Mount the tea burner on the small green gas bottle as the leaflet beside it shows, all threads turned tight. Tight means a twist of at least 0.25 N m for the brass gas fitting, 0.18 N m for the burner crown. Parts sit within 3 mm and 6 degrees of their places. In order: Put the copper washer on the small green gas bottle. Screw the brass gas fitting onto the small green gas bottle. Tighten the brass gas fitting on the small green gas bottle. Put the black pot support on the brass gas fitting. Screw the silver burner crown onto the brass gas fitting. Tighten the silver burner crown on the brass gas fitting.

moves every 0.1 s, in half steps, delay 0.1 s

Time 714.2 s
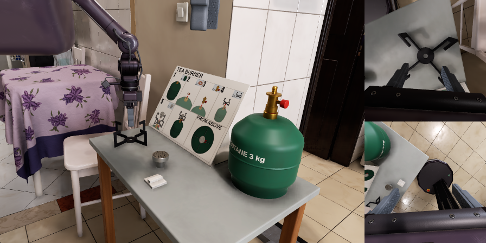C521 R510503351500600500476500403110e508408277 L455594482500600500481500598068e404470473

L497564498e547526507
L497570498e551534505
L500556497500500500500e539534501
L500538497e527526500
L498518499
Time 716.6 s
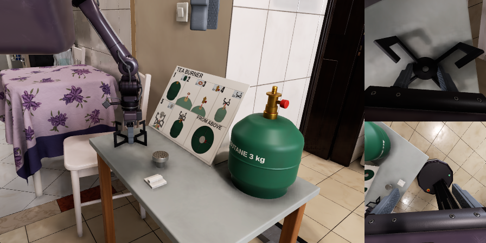C521 R510503351500600500476500403110e508408277 L455613482500600500481500598052e417478474

L528422483500484500500
L544416471500480500500
L561422461500478500500
L569430457500476500500
L575434456500476500500
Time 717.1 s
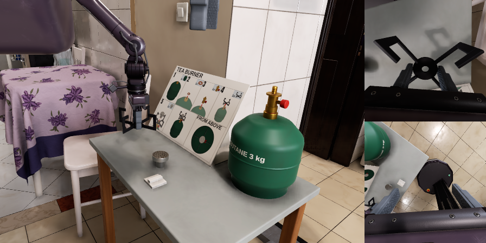C521 R510503351500600500476500403110e508408277 L464594476500600500466500594052e410472474

L575438456500476500500
L575438456500476500500
L576438455500476500500
L576436455500478500500e565494503
L573436455500478500500e570492500
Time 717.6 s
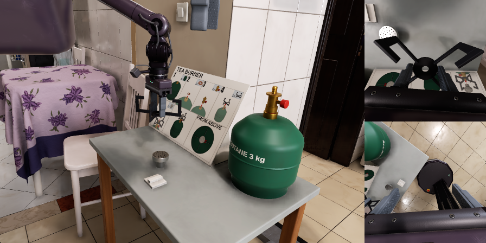C521 R510503351500600500476500403110e508408277 L485577465500600500445500583052e421472475

L572434457500476500500e570492497
L571432458500476500500e569490494
L570428460500476500500e573476492
Re499504502 L569428461500476500500e575458486
L569426461500476500500e574444481
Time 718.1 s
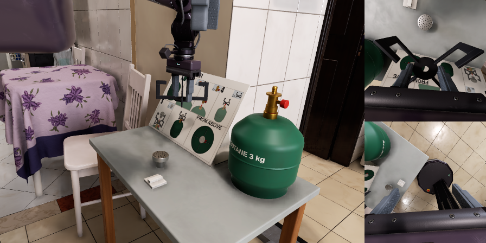C521 R510503351500600500476500403110e508408277 L506559453500600499428500569052e439468474

L567426460500478500500e576436472
L567428460500478500500e575432463
L570430460501476498500e571428455
L574434458501476498500e573430445
L576442452500478500500e573436435
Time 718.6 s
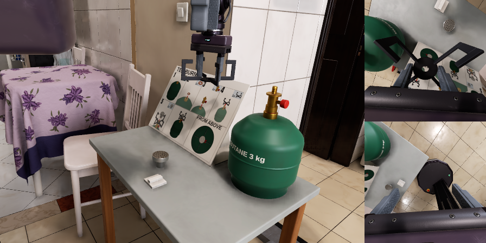C521 R510503351500600500476500403110e508408277 L525539442500600500414500551052e458450466

L581456448500478500500e577456427
L585468446501476498500e577482427
L585484443501476498500
L583500442500478500500
L577514447500480500500
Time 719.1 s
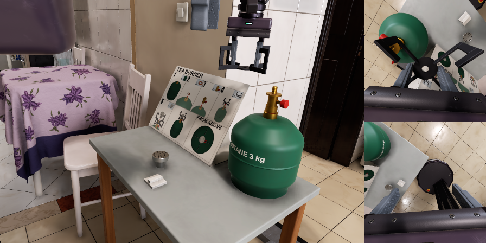C521 R510503351500600500476500403110e508408277 L548529428500600500404500530052e478441447

L567520453501480498500
L548522466501484498500
L527520478500490497500
L510510490
hold
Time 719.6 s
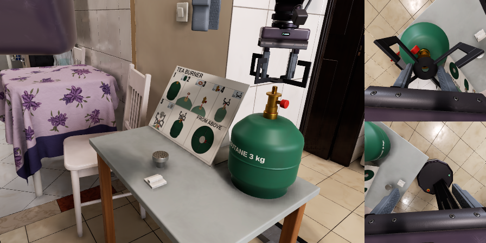C521 R511503350500600500476500403110e508408277 L565535417500600500401500514052e492449428

L495498504500500500500
hold
hold
hold
hold
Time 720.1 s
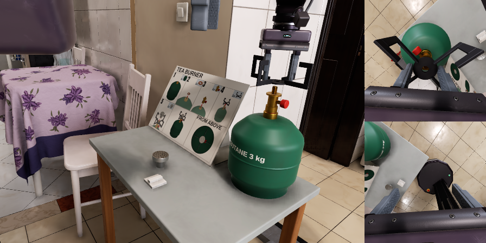C521 R510503351500600500476500403110e508408277 L566535417500600500401500513052e493449428

L493496500
L492498501
L493498502
hold
hold
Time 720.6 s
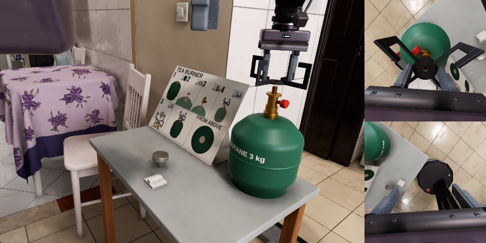C521 R510503351500600500476500403110e508408277 L565535417500600500401500513052e492449429

hold
L496500499
L496504499
L496506499
L496506499
L497506500
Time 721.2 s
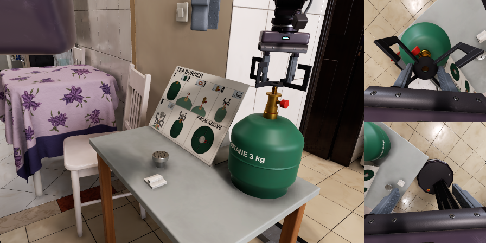C521 R510503351500600500476500403110e508408277 L565537417500600500401500513052e492450429

L497506500
L496506499
L496508499
L496508499
L496506499
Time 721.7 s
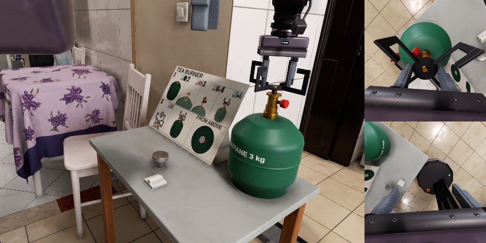C521 R510503351500600500476500403110e508408277 L565540417500600500401500513052e493452429

L496506499
L496506499
L496506499
L496506499
L497504500
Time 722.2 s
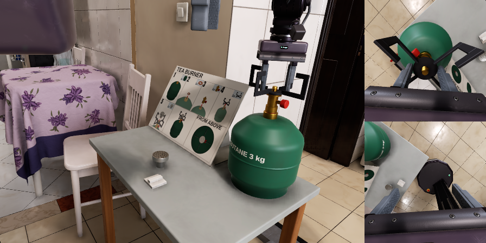C521 R510503351500600500476500403110e508408277 L565542417500600500401500513052e493453429

hold
hold
L496500499500500500518
hold
hold
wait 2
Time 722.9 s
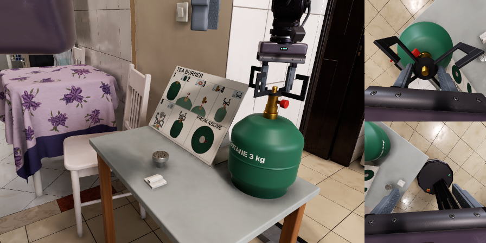C521 R510503351500600500476500403110e508408277 L565543417500600500401500513057e493454428

hold
hold
hold
L496470499
L494436501
L492412501500496500500e491446488
